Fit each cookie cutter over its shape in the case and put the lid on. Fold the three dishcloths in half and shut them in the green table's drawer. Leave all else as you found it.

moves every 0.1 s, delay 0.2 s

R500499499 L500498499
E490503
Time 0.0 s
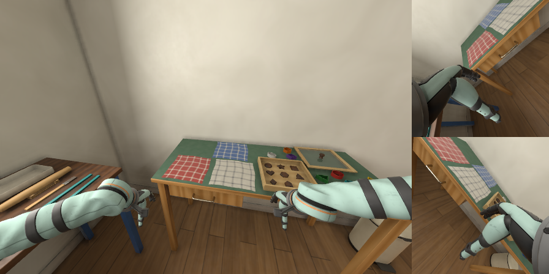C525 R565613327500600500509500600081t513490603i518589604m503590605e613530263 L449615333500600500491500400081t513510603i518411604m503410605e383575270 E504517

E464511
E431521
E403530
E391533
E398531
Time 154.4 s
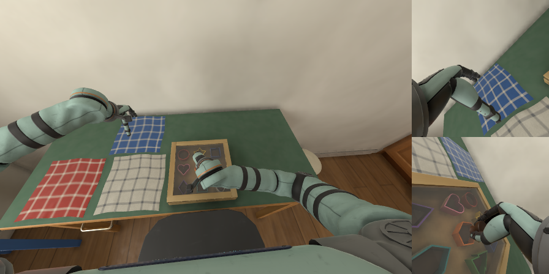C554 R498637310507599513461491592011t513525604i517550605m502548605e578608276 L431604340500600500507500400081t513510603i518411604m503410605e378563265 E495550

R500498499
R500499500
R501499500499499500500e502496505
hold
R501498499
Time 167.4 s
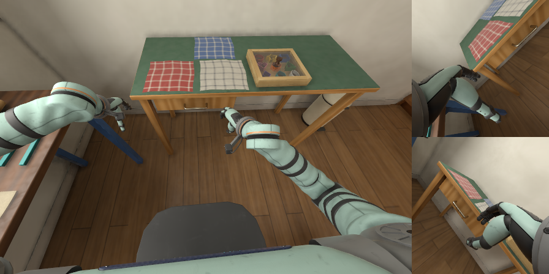C561 R524605321489594532470466589044t513511604i518568605m503568605e592608254 L432601325500600499507499400081t513510603i518411604m503410605e375558254 E495550

R500505499501500500500e482528498 L500504498e497509504
R501499499e486514496
R501497498
L501498498
hold
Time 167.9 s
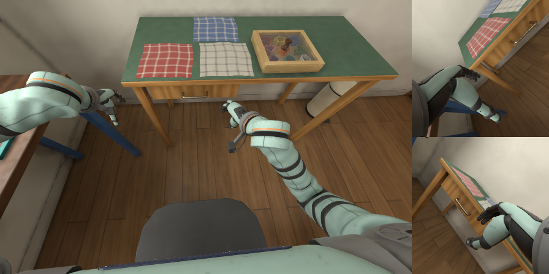C563 R524600316489594533470466589044t513511604i518568605m503568605e585612248 L432596320500600500507500400081t513510603i518411604m503410605e374553250 E495550

hold
R498503504502501501500t500501500
R494505509504501501500t500506500i500496500m500498500
R491507513506501501500t500502500i500498500
R488510517507501502500t500505500i500496500m500498500
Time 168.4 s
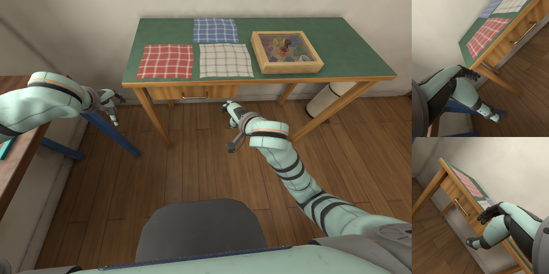C563 R523601318489593535471464589043t513512604i518568605m503568605e585612248 L432596321500600500507500400081t513510603i518411604m503410605e374553251 E495550

R485514522509501504500t501513498i500492499m500495499
R483516526511501504500t500502500i500498500m500499500
R482516528512501504500t499496500i500502500
R481516528512502504500t499493501e490501508
R481516528512502504500
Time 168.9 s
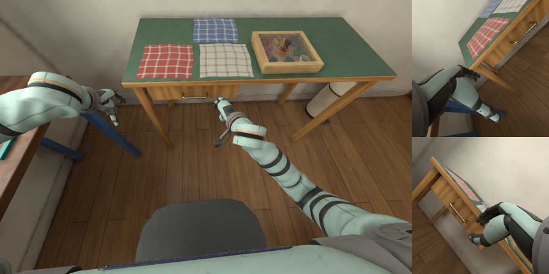C563 R514609332485585551476447581032t513518604i518562605m503564605e583612250 L432596321500600500507500400081t513510603i518411604m503410605e374553251 E495550

R482516528512501504500
R482516528512501504500t500499500
R482516527512501504500 L501499499
R483516525510501504500
R485515523508501503500e478496513
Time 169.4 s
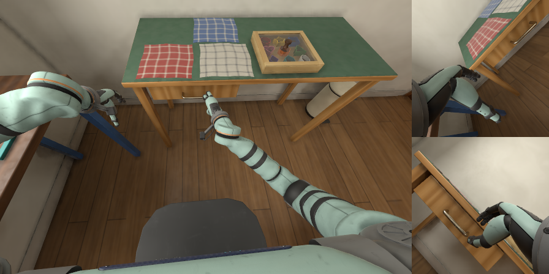C563 R505618348483572567481430569037t513514604i518564605m503565605e571613254 L432596321500600500507500400081t513510603i518411604m503410605e374553251 E495550

R491512519e488492518
R495510516e492493516
R497508513
R498506510
R499504508
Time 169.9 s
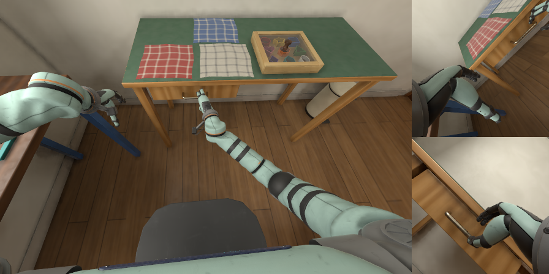C563 R499625359482565574484424563038t513514604i518564605m503565605e564611261 L432596321500600499507499400081t513510603i518411604m503410605e374553251 E495550

R499502505
R500501502
hold
hold
hold
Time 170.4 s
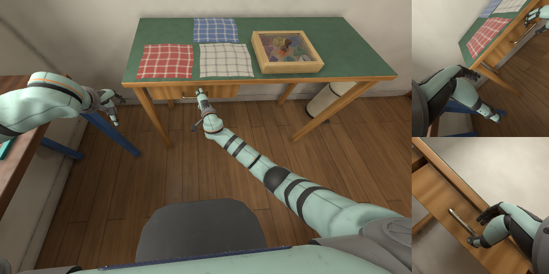C563 R498628363482565574484424563038t513514604i518564605m503565605e562610263 L432596321500600500507499400081t513510603i518411604m503410605e374553251 E495550

hold
hold
R502498500
hold
R501498499
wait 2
R500499500
R500500502
R500501503501500500500
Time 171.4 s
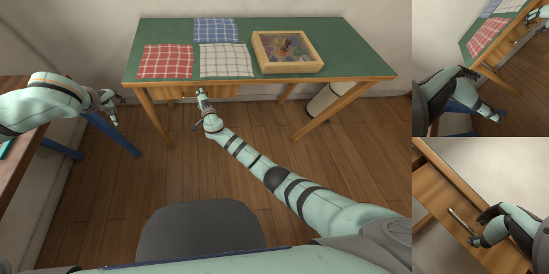C563 R498628363482565574484424563038t513514604i518564605m503565605e562610263 L432596321500600500507499400081t513510603i518411604m503410605e374553251 E495550

R499502503
R499502503
R499501503
R499502503
R499502503500499501500
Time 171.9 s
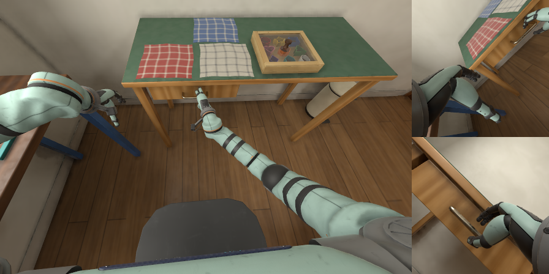C563 R498630366482564574484423562038t513514604i518564605m503565605e560609265 L432596320500600500507499400081t513510603i518411604m503410605e374553251 E495550

R500501503
R500501503
R499502503
R500501502
hold
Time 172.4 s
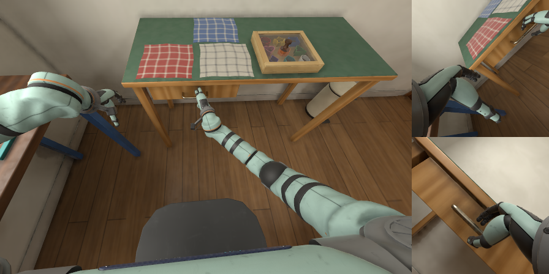C563 R497632368481564574484423562038t513514604i518564605m503565605e558607267 L432596320500600500507499400081t513510603i518411604m503410605e374553251 E495550

hold
Rt500503500i500497500m500497500
Rt500505500i500495500m500495500
Ri500495500
Rt500504500i500495500m500495500
Rt500504500i500495500m500495500
Ri500495500m500495500
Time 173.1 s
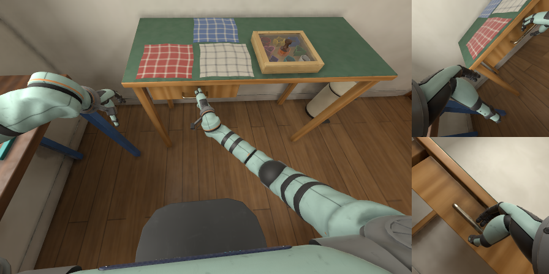C563 R497632368481564574484423562028t513519604i518559605m503560605e558607267 L432596320500600500507499400081t513510603i518411604m503410605e374553251 E495550

Rt500504500i500495500m500495500
Rt500504500i500495500m500495500
Rt500504500i500495500m500495500
Rt500504500m500495500
Rt500504500i500500499m500495500
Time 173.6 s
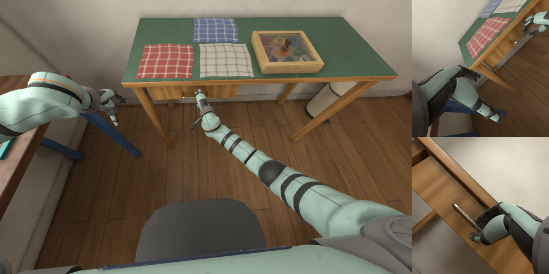C563 R497632368481564574484423562016t513524604i518552606m503552605e558607267 L432596320500600500507499400081t513510603i518411604m503410605e374553251 E495550

Rt500504500i500501499m500495500
Rt500504500m500500499
Rt500504500m500501499
Rt500504500i500501500
hold
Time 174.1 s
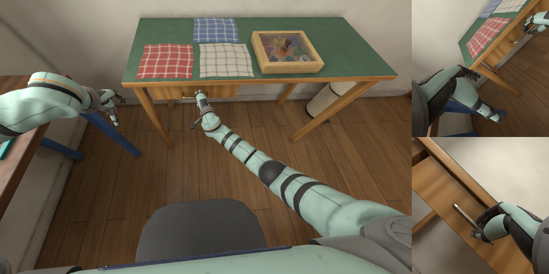C563 R497632368481564574484423562009t513530605i518553605m503550605e558607267 L432596320500600499507499400081t513510603i518411604m503410605e374553251 E495550

Rt501509496i500494498m500496498
Rt502519492i499487496m501492497
Rt503527486i499482493m501489495
R500497499
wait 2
Rm500492496
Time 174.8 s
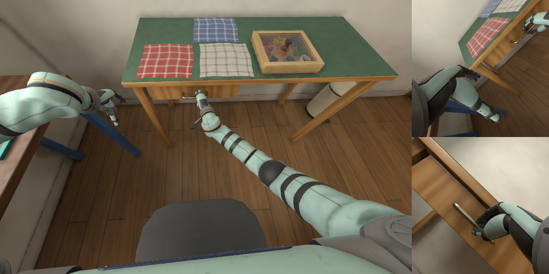C563 R497632368481564574484423562002t513534603i518550604m504547604e558607267 L432596320500600499507499400081t513510603i518411604m503410605e374553251 E495550

R501496495
R501496493
R501496492
R501496491
R501496486
R501496481
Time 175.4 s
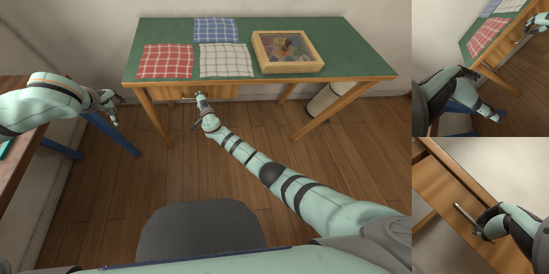C563 R497633365481564574484423562002t514534603i518550604m503547604e559608264 L432596320500600499507499400081t513510603i518411604m503410605e374553250 E495550

R502496479
R502496479
R502496479
R502496478
R502496478
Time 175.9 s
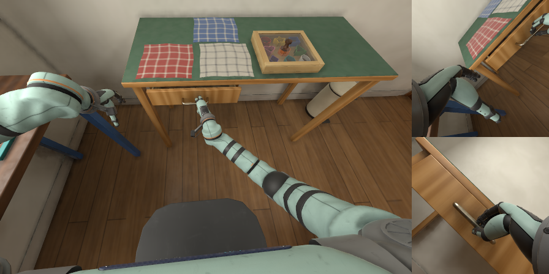C563 R497633357481564574484423562002t513534603i518550604m503547604e562613256 L432596320500600499507499400081t513510603i518411604m503410605e374553250 E495550

R501496479
R501496479
R502496479
R502496479
R502496479
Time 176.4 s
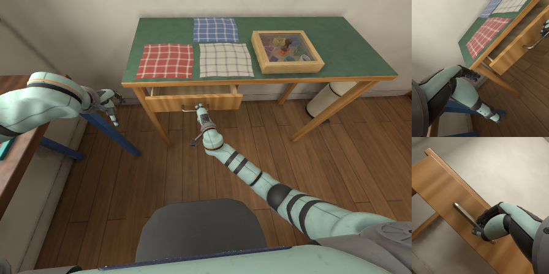C563 R498632346481564574484423562002t513534603i518550604m503547604e564616247 L432596320500600499507499400081t513510603i518411604m503410605e374553250 E495550

R502497479
R502497479
R502497479
R501497479
R502497479
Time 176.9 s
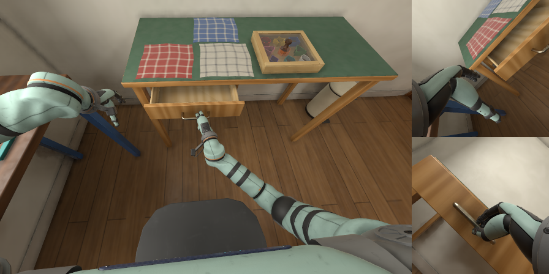C563 R498633335481564574484423562002t513534603i518550604m503547604e567618238 L432596320500600499507499400081t513510603i518411604m503410605e374553251 E495550

R502497479
R502497479
R502497480
R501497487
hold
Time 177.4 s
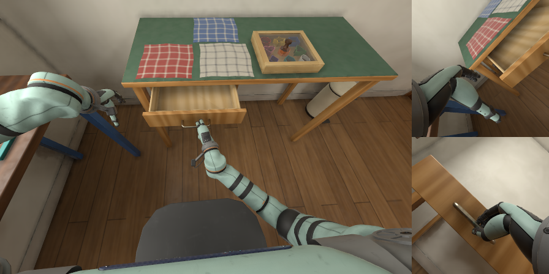C563 R499633325481564574484423562002t513534603i518550604m503547604e568619229 L432596320500600499507499400081t513510603i518411604m503410605e374553251 E495550

hold
hold
R501497496
R501497493
R501497492
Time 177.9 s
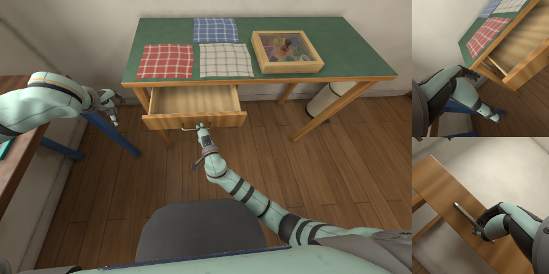C563 R499633323481564574484423562002t513534603i518550604m503547604e569619228 L432596320500600499507499400081t513510603i518411604m503410605e374553251 E495550

R501497492
R501496493
R501496493
R501497492
R501497492
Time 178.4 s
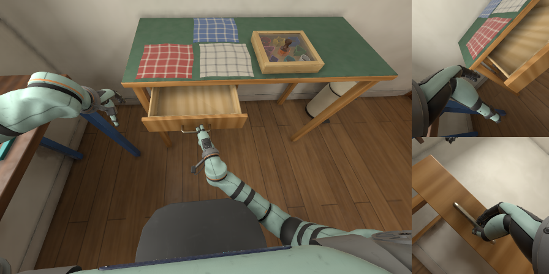C563 R499633319481564574484423562002t513534603i518550604m503547604e569619226 L432596320500600499507499400081t513510603i518411604m503410605e374553251 E495550

R501496492
R501496492
R501497492
R501497492
R501496492
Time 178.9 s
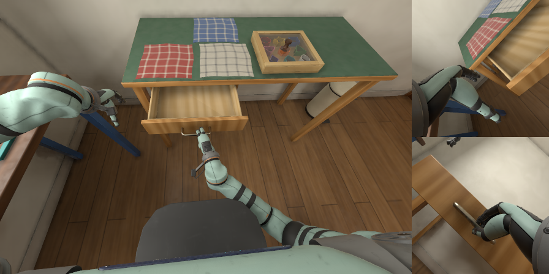C563 R499633317481564574484423562001t513534603i518550604m503547604e570619223 L432596320500600499507499400081t513510603i518411604m503410605e374553251 E495550

R501496493
R501497493
R501497492
R501497492
R501496492
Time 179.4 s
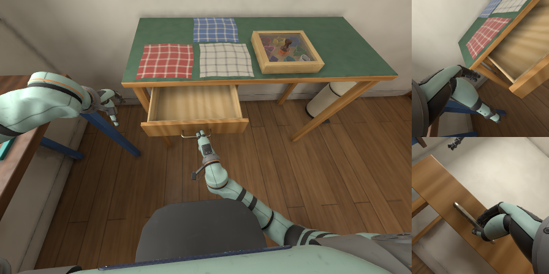C563 R499633313481564574484423562001t513534603i518550604m503547604e570619221 L432596320500600499507499400081t513510603i518411604m503410605e374553251 E495550

R501496492
R501497493
R501497492e503499499
R501496492
R501496492
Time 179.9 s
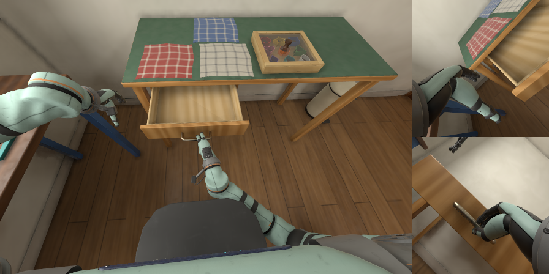C563 R499633310481564574484423562001t513534603i518550604m503546604e571619219 L432596321500600499507499400081t513510603i518411604m503410605e374553251 E495550

R501497492
R501497492
R501496493
hold
hold
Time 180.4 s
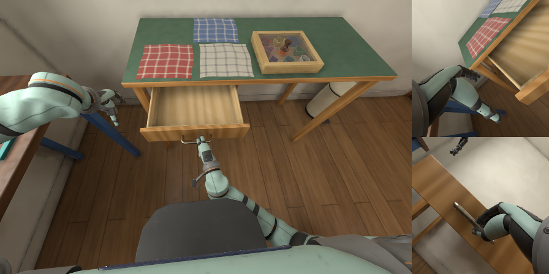C563 R499633308481564574484423562001t514534603i518550604m503546604e572618217 L432596321500600499507499400081t513510603i518411604m503410605e374553251 E495550

hold
R501498499
hold
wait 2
R501498499
hold
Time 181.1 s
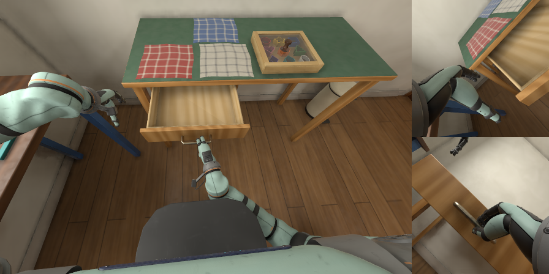C563 R499633308481564574484423562000t514535603i518549604m504545604e572618217 L432596321500600499507499400081t513510603i518411604m503410605e374553251 E495550

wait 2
Rt501516493i499490496m500497499
Rt500505498i500497499m500499500
Rt500499500i500501500m500501500
Rt500499500i500501500m500502500
Rt500499500i500502500
Rt500499500i500502500m500502500
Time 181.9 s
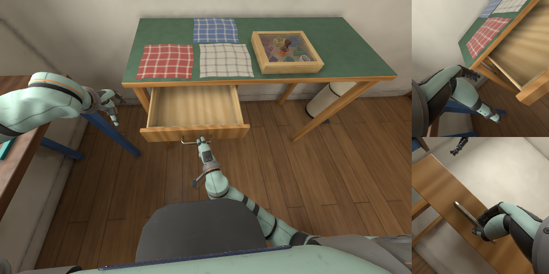C563 R499633308481564574484423562002t514533603i518550604m503546604e572618217 L432596321500600500507499400081t513510603i518411604m503410605e374553251 E495550

Rt500493500i500507500m500508500
Rt499484500i500514501m500513500
Rt499481501i500515501m500517501
Rt499487501i500509501m500512501
Ri500502500
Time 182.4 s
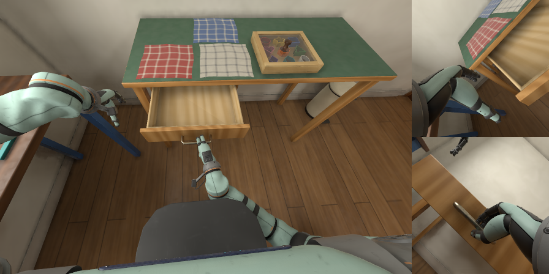C563 R499633308481564574484423562030t513519604i518563605m503559604e572618217 L432596321500600499507499400081t513510603i518411604m503410605e374554252 E495550

hold
hold
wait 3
R501495496 Lt500497501i500503501m500503500
R502492492 L502497499t500492501i500509501m500509500
R503491490 L503496499t500494501i500506501m500501500
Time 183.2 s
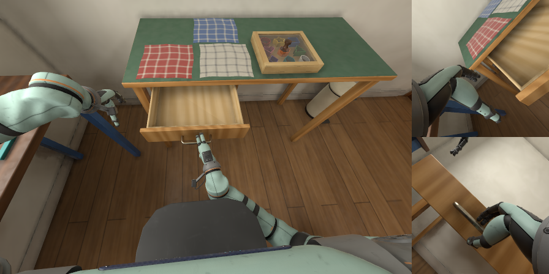C563 R499633308481564574484423562040t512513605i518566605m503566605e572618217 L432596321500600499507499400081t513510603i518411604m503411605e374554251 E495550

R503488490t500498500i500502500m500502500 L505496499t500487502i500508501m500505500
R505478494496502499500t500495500i500505500m500505500e504499501 L511494501t500497500i500502500m500504500
R508467499491503498500e501501507 L517492503501501500500t500497500i500503500
R509461503487502497500e492502507 L520492503501502500500t500502500i500498500m500501500
R510460505486502496500i500502500m500502500e483503510 L522492503500502501500t500489500i500507500m500505500
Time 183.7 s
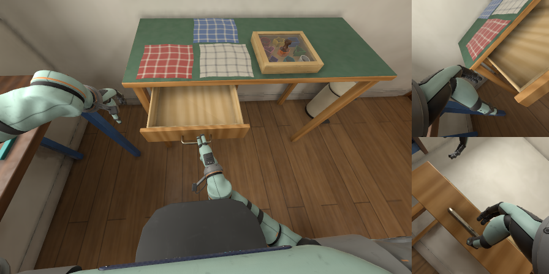C563 R501625304483568572485426566046t512510605i518569605m503569605e574618215 L435595322501600500506500400067t513499605i518421606m504419605e376555255 E495550

R516465509486503496500t500493500i500507500m500507500e486503522 L525492505t500500499i500500499m500502500
R523471514486503497500i500507500m500507500e492502533 L529493506t500496500i500502500m500503500
R527474518485503497500e492501538 L531493507t500505499i500498499m500501500
R528475519485503497500e488499540 L532493507i500499500m500501500
R527475518485503497500e483496541 L531494506m500499500
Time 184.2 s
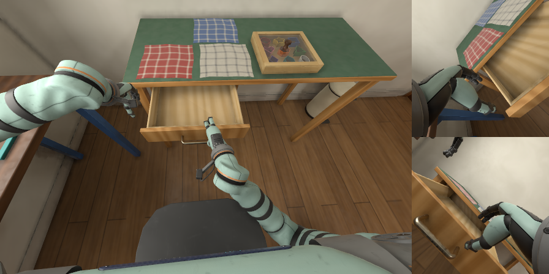C563 R512606310491587549485450585062t512502605i518577605m503577605e568619228 L451591325500600500504500400061t513496605i518423606m504423605e385557268 E495550

R527475518485504497500e480494542 L531494506m500499500
R528478518487504497500e483491541 L532494507
R529483519488503498500e490490538 L534496508
R530487520490503499500e502488535 L537497509
R531490521492503499500e514487532 L539497509
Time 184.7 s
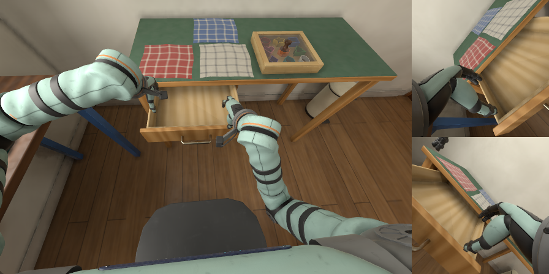C563 R528595320496597525488475596063t512501605i518578605m503577605e561615250 L468589329500600500504500400065t513499604i518422605m504422605e400558281 E495550

R532492521493503498500e521486530 L540498509
R531492521493503499500e523484528 L539498509
R531491522493503499500e517484525 L539498510
R530491521493503499500 L538498510
R526493518494502499500 L533498508
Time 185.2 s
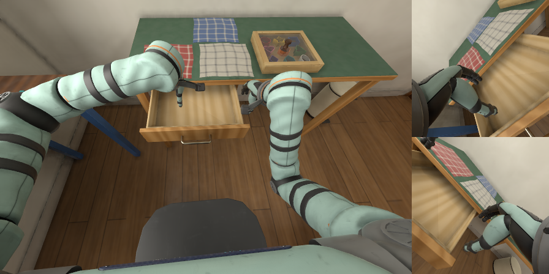C563 R544591330498599511492488599063t512501605i518578605m503577605e570607265 L488589334499600499505499400065t513499604i518422606m504422605e420557291 E495550

R522493515495502499500 L527498506
R517494511497502499500 L521498504
R511495507498501499500 L514498503
R505496502 L506498501
L501498499
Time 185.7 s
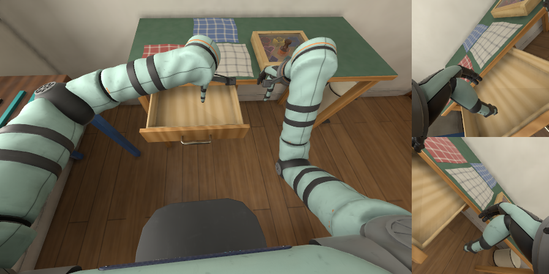C563 R556589338500600501496499600063t512501605i518578605m503577605e571602273 L504589338499600499505499400065t513499604i518422606m504422605e434557294 E495550

hold
R499498499
hold
hold
hold
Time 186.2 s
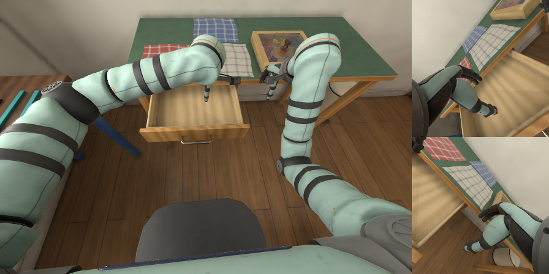C563 R557588339500600501496499600063t512501605i518578605m503577605e572602273 L505589338500600500504500400065t513499604i518422606m504422605e434557294 E495550

R498498498
L499497498
hold
hold
hold
R499497499e512496502
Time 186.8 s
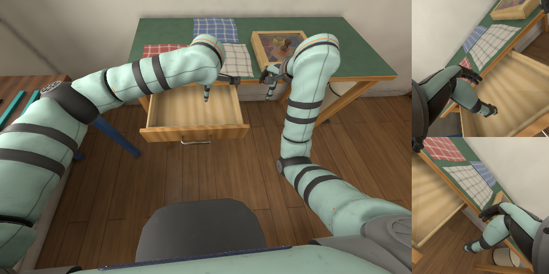C563 R557588339500600501496499600063t512501605i518578605m503577605e572602273 L505588338500600500504500400065t513499604i518422606m504422605e434556294 E495550

Re536489502
Re553481502
Re556473502
Re552467501
Re547462501
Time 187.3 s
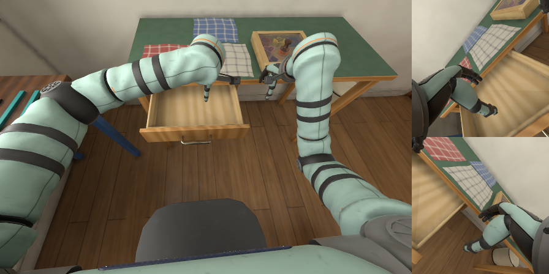C563 R557588339501600501496499600063t512501605i518578605m503577605e591594273 L505588338500600500504500400065t513499604i518422606m504422605e434556294 E495550

R499498498e542459501
Re536456502
Re530453501
Re524452501
Re518454501
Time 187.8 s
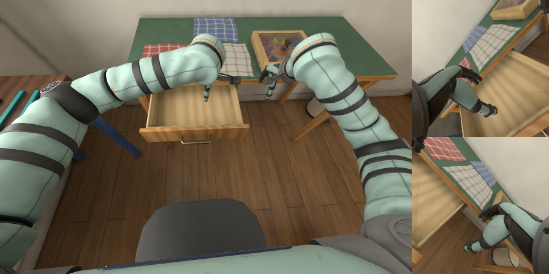C563 R557588339501600501496499600063t512501605i518578605m503577605e613571273 L505588338500600500504500400065t513499604i518422606m504422605e434556294 E495550

R500498499e510467501
Re504486500
hold
hold
hold
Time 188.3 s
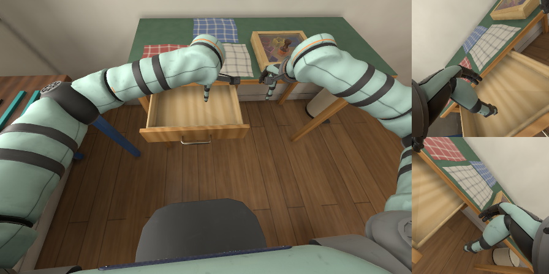C563 R557588339500600501496499600063t512501605i518578605m503577605e619556273 L505589338500600500504500400065t513499604i518422606m504422605e434556294 E495550

B501500500
B507500500
B518500499
B531500497
B541500497
B548500497
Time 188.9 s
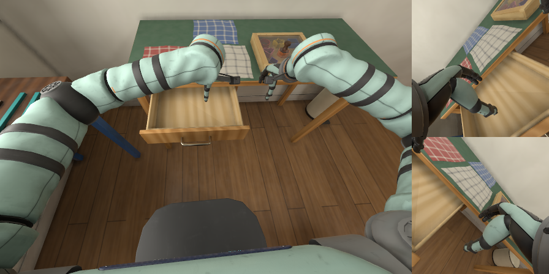C563 R557588340500600501496499600063t512501605i518578605m503577605e618557276 L505588339500600500504501400065t513499604i518422606m504422605e434557297 E495550

B552500496
B552500496
B548500496
B541500497
B532500498
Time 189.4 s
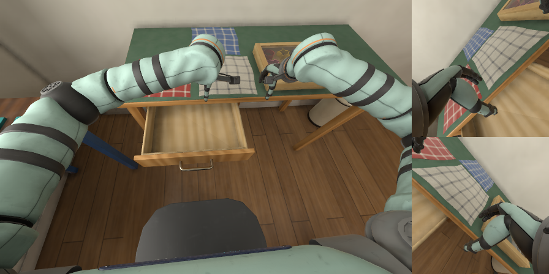C563 R557588339500600501496499600063t512501605i518578605m503577605e619556275 L505589338500600500504500400065t513499604i518422606m504422605e434556296 E495550

B520500499
hold
hold
R499499501 L500498501 B500500500
R498504512 L499504511
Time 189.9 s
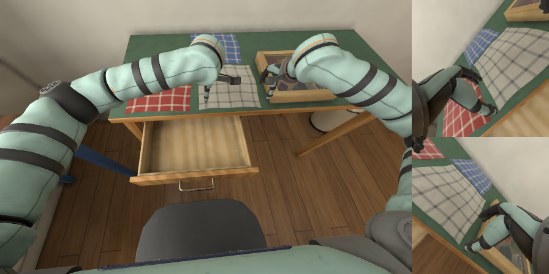C563 R557588338500600501496499600063t512501605i518578605m503577605e619556271 L505588337500600500504500400065t513499604i518422606m504422605e434556293 E495550

R496509522 L499509521
R495509526500499500500 L500510525500499500500
R495510529 L501510527
R496511531501499500500 L502510529501499499500
R496511530 L501510528
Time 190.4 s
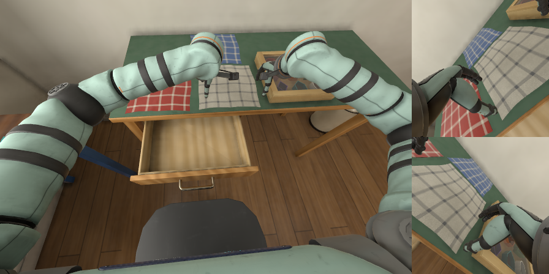C563 R556592349500600500495500600063t512501605i518578605m503577605e613561278 L505592347499600499505499400065t513499604i518422606m504422605e439558294 E495550

R496511526501499500500 L500511525
R497510518 L500510517502500500500
R498509509 L499508509
R499507505 L499508504
R498507504 L498508504
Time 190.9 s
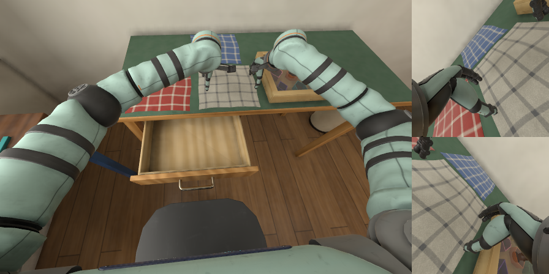C563 R555599363500600500494500600063t512501605i518578605m503577605e605566283 L506599360499600500506500400065t513499604i518422606m504422605e446559294 E495550

R499507504 L498506504
R499506504 L499505504
R499504503 L499504502
R499501501 L499502501
R499499500
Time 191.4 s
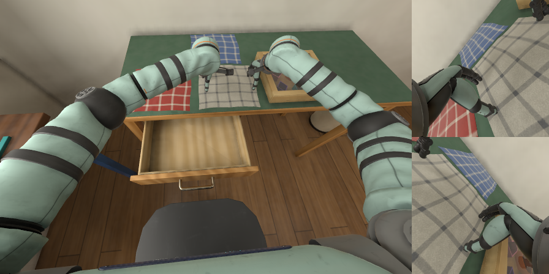C563 R554604366500600500494500600063t512501605i518578605m503577605e603568284 L506604363500600500506500400065t513499604i518422606m504422605e448560294 E495550

hold
hold
hold
R499500499 L499500499
R499501500 L499501500
R500501500500500499500 L499501500
